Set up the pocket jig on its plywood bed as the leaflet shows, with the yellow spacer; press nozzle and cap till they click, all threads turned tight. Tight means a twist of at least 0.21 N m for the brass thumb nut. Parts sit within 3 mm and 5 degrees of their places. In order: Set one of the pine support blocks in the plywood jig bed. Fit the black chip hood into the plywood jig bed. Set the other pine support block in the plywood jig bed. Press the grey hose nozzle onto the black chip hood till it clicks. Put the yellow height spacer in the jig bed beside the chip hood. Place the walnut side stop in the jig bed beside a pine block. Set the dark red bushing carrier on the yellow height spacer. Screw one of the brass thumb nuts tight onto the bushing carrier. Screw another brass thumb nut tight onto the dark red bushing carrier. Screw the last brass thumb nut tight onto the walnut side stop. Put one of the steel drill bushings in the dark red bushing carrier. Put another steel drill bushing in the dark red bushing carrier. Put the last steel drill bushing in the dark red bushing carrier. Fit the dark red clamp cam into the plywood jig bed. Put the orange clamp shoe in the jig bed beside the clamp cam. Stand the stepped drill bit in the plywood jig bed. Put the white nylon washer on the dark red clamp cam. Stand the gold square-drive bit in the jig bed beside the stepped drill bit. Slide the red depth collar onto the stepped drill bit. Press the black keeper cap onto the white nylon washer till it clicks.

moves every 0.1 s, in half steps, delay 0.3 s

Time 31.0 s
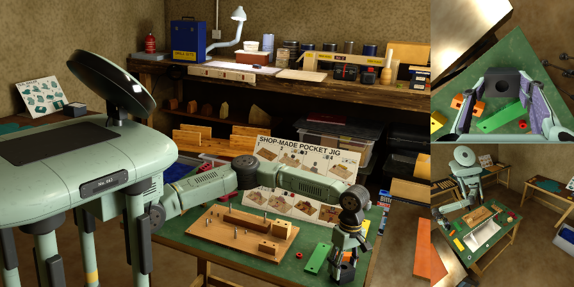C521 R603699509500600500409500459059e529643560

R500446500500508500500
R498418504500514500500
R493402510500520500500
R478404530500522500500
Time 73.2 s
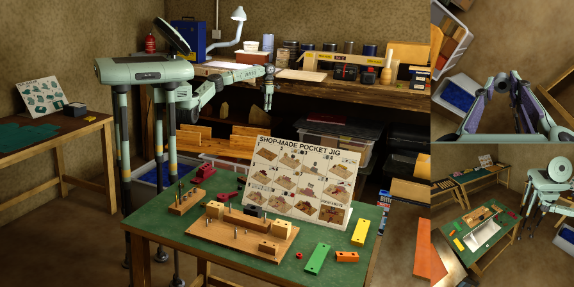C521 R585679892500600499525499403029e501636863

B492493516
B495496510
hold
hold
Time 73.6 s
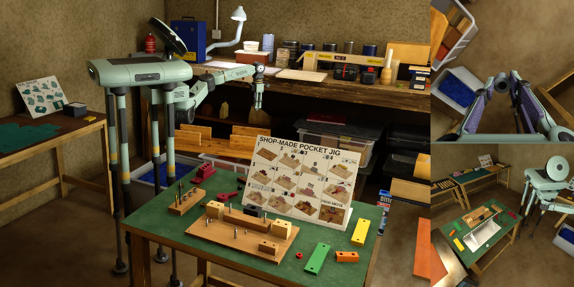C521 R573679897501600500532499405029e491636863

hold
hold
hold
hold
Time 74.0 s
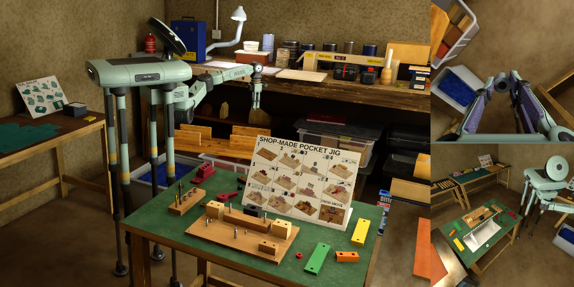C521 R572679898500600500532500405029e490636863

B498498500
B494495500
B488492500
B483488501
B479485501
B475482501
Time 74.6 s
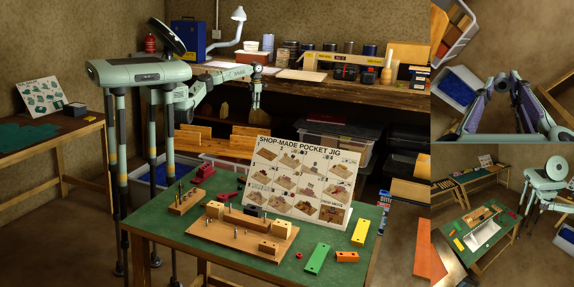C521 R570679895500600499532499405029e489636860

B471479501
B466475501
B462472502
B459470502
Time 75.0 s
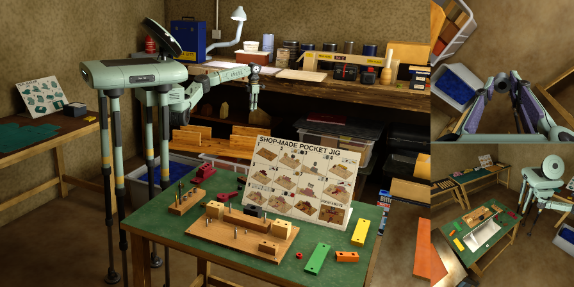C521 R564679885500600500533499405029e483636849

B456467502
B453465501
B450464502
B448463502
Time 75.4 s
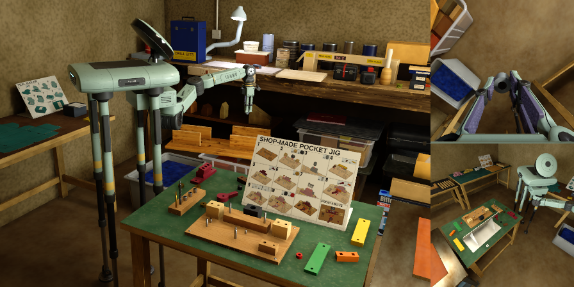C521 R554679869500600500533499406029e472636830

B445460502
B443458502
B442457502
B441457502
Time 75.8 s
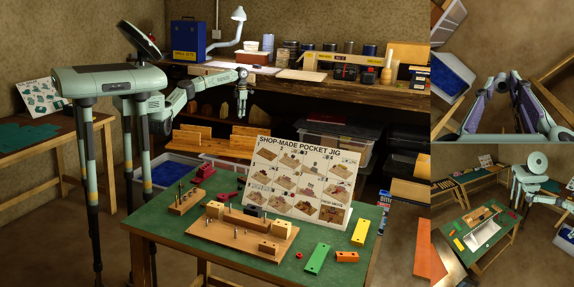C521 R541679846500600499533499406029e458636806

B440456503
B440456503
B441457502
B442458502
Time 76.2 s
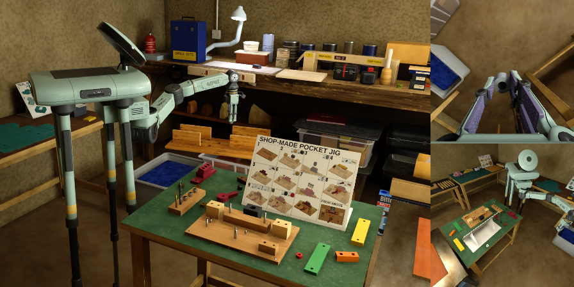C521 R523679815500600500534500406029e443636778

B441457502
B442457502
B444458502
B447461502
